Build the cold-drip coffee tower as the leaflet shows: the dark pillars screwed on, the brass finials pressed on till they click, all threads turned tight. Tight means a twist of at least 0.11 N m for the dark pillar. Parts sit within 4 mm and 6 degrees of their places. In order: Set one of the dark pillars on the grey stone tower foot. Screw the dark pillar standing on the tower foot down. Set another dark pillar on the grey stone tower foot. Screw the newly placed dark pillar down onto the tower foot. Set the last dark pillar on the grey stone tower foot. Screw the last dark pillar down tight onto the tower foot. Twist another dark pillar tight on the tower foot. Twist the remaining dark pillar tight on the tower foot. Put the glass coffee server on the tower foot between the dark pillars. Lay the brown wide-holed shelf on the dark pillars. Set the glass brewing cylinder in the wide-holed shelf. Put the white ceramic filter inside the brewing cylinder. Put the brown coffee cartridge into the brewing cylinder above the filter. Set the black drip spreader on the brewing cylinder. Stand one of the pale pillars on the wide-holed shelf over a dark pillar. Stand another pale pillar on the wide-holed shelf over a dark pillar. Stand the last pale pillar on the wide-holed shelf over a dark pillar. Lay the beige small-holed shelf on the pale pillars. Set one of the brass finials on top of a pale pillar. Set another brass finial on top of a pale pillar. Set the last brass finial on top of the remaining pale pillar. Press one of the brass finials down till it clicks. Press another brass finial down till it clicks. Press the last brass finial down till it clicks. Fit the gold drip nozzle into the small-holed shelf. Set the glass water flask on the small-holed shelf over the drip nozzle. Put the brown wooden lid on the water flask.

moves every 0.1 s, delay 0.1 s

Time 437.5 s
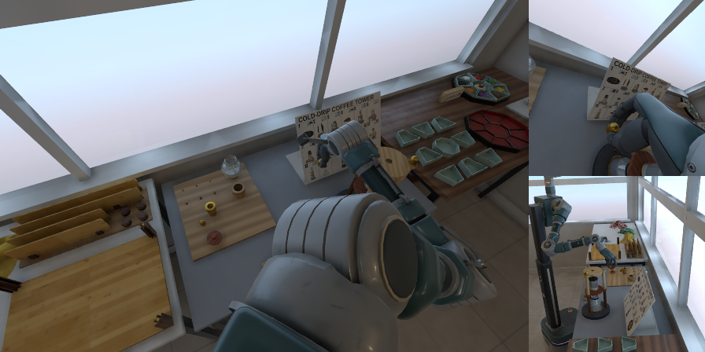C553 R550641377501600501510499599014t515531624i524560626m507559625r490543556l478542551e582606277 E439553

R543466505e505494502
R544468504t502516495m499493497e500500505
R545470504e502496507
R544474504e505491507
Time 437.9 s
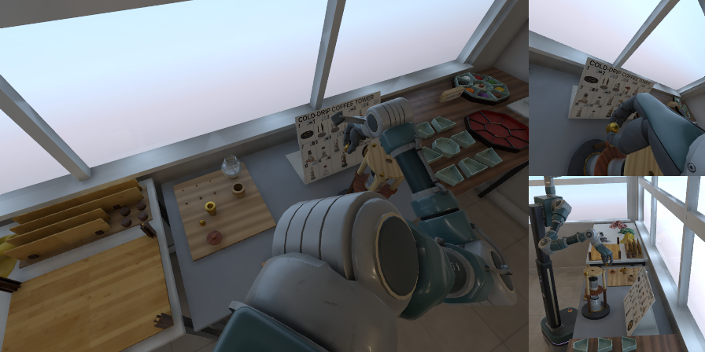C553 R569627379501600501510499599014t515531624i524560626m507559625r490543556l478542551e585603277 E439553

R541481504e501497510
R529494502e496504508
R515506501e495505504
R505507500
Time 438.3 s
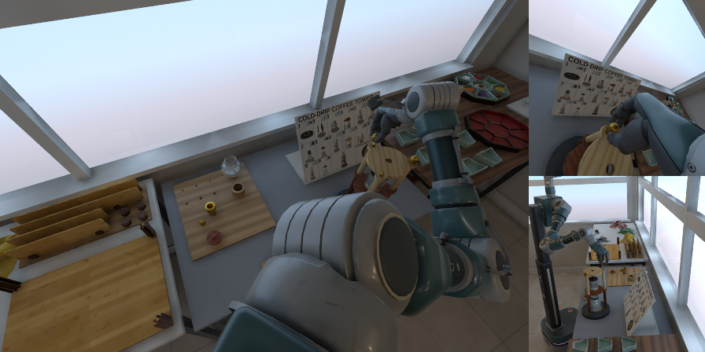C553 R586619381500600501510499599014t515531624i524560626m506559625r490543556l478542551e585602279 E439553

hold
hold
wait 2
R497500500
hold
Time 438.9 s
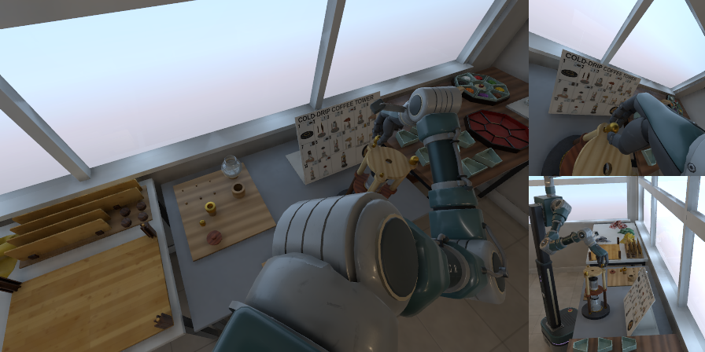C553 R587621381501600501510499599014t515531624i524560626m506559625r490543556l478542551e584603279 E439553

hold
hold
R498499499
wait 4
Rt501516495i499490497m500494498
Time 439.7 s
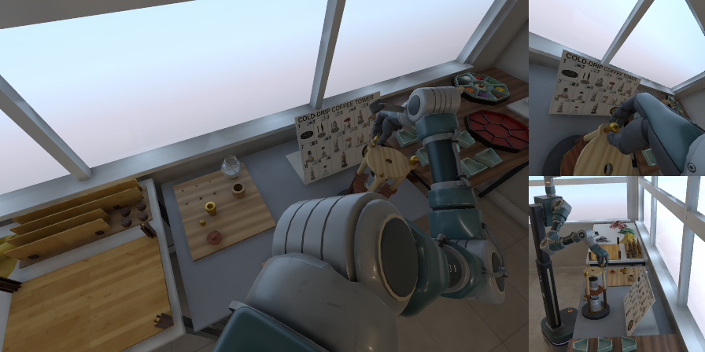C553 R587621381501600501510499599014t515531624i524560626m506559625r490543556l478542551e584603279 E439553

hold
hold
R498501500
R498502500
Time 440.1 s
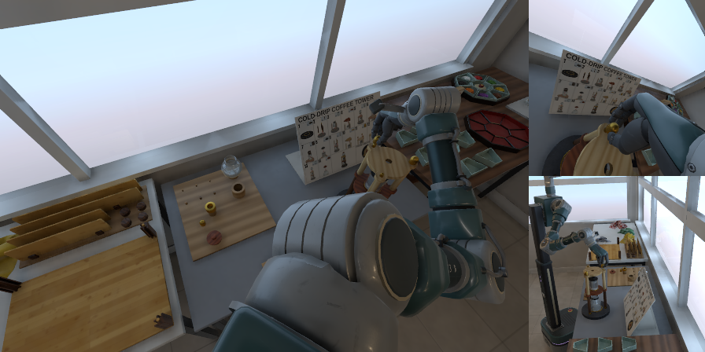C553 R587621381501600501510499599014t515531624i525559626m506559625r490543556l478542551e584603279 E439553

R498503500
R498503500
R499503500
R499504500
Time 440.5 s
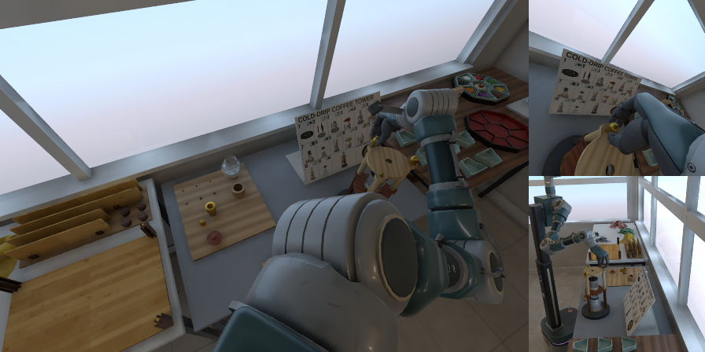C553 R587623381501600501510499599014t515531624i525559626m506559625r490543556l478542551e584604279 E439553

R498504499
R498504499
R498504499
R498505500
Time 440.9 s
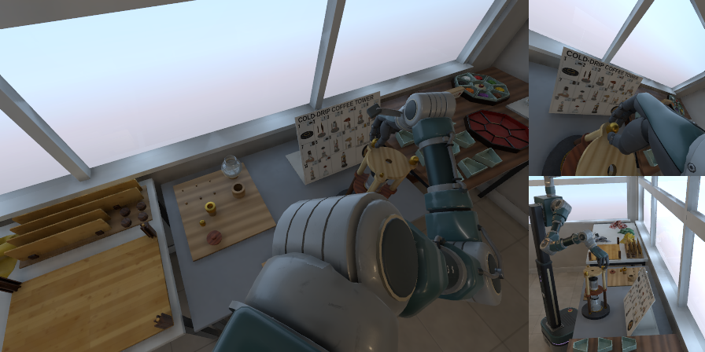C553 R587625381501600501510499599014t514531624i525559626m506560625r490543556l478542551e583604278 E439553

R498505500
R499504500
R499499499t503516495
hold
